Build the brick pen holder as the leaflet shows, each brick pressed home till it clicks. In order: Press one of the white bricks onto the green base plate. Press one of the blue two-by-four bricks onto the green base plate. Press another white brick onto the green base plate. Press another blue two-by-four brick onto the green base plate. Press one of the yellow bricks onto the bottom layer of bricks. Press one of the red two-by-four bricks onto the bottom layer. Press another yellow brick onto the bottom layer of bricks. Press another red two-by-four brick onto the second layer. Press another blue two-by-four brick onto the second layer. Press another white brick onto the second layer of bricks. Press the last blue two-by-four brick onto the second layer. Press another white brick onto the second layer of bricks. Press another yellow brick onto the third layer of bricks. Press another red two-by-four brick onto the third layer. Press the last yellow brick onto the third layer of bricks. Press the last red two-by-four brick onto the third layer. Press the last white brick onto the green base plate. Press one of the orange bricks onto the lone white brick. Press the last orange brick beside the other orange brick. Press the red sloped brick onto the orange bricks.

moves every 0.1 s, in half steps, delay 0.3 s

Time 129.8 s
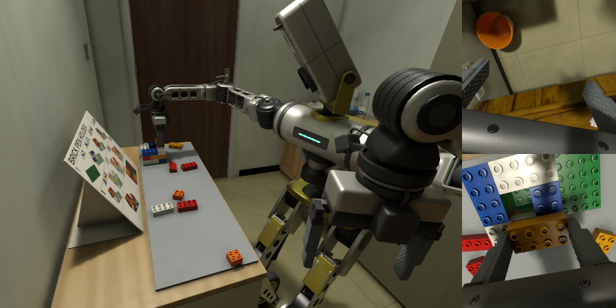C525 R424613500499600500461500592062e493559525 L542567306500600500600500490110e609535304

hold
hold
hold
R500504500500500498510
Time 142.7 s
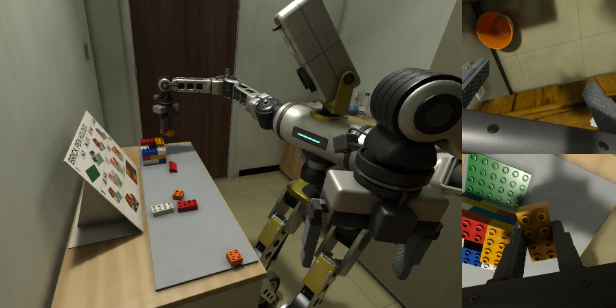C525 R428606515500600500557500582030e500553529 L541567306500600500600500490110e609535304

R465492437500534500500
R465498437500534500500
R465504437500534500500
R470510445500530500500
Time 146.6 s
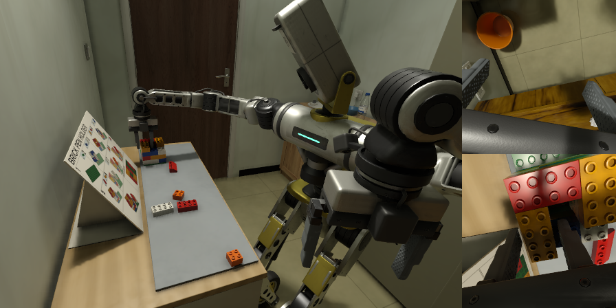C525 R412613487500600500592500539043e479566513 L541567306500600500600500490110e609535304

R530472459500472500500
R540492443500468500500
R546504437500466500500
R546508437500466500500
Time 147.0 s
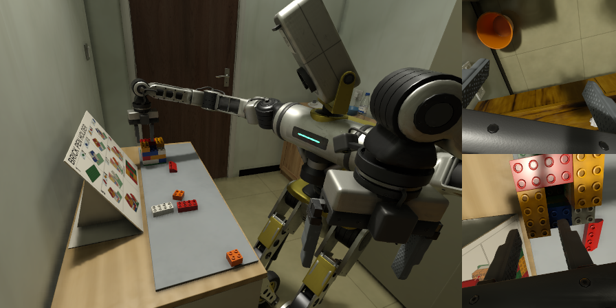C525 R415604483500600500588500548043e479565512 L541567306500600500600500490110e609535304

R546510437500466500500
R544512437500466498500
R544514437500464498500
R544512437500464500500
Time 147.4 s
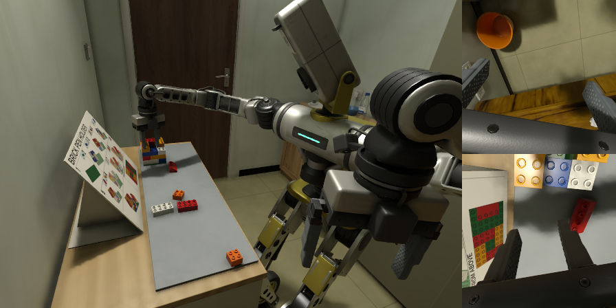C525 R424605471499600500575500567043e480565514 L541567306500600500600500490110e609535304

R544512437500466500500
R546514437500466498500
R546516437498466498500
R544516437498466500500
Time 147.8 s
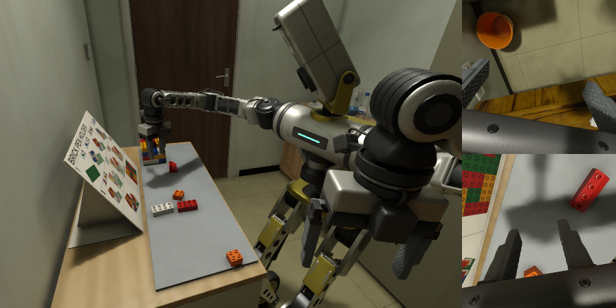C525 R435608455499600500551500586043e478567512 L541567306500600500600500490110e609535304

R544516439500466500500e481508472
R544516439500466500500e481512468
R544516437500466500500e478518460
R544518439500466498500
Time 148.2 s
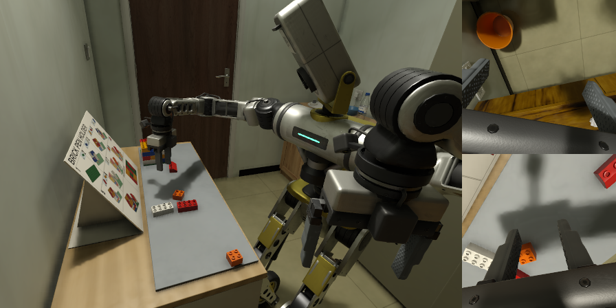C525 R445611441500600500527500596043e475570506 L541567306500600500600500490110e609535304

R542518439500466500500
R544520439500466500500
R544522439500464500500
R540524441498466500500
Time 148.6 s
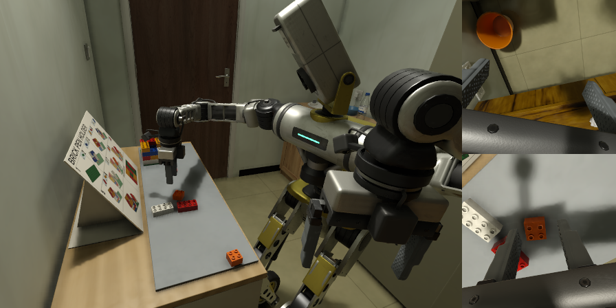C525 R453615429500600500504500600043e470573498 L541568306500600500600500490110e609536304

R533526452498472500500
R523522467500478498500
R512514485500488500500
hold
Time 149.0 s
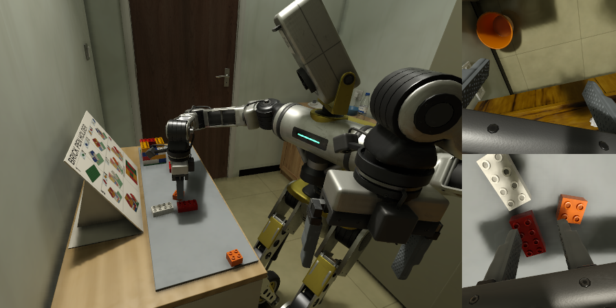C525 R463619416500600500477500597043e466578486 L541567306500600500600500490110e609536304

R500500500
hold
R500502500
R500520500
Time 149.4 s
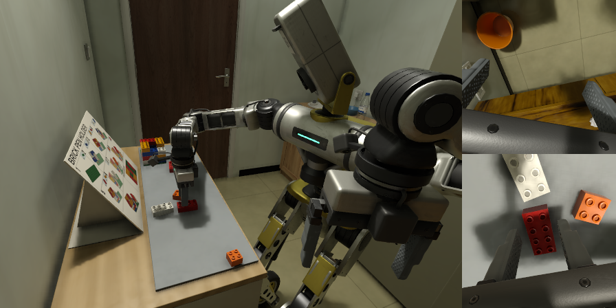C525 R466623411500600500467500594043e465581482 L541567306500600500600500490110e609536304

R500536500
R500532500
R500520500
hold
hold
